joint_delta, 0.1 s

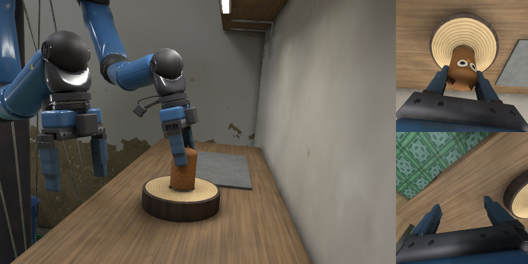R joints 24 6 112 2 -110 -9, 454 -375 118, 14 -4 -99, 24 97 0, 94. L joints -39 40 60 -10 -87 38, 589 -154 122, 27 0 -96, 1 100 0, 58. Torso joints 711. Base. Camera 796 -844 309, -25 95 -17, 96 26 7

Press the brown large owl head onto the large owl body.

L500499481500520504490 B500500500
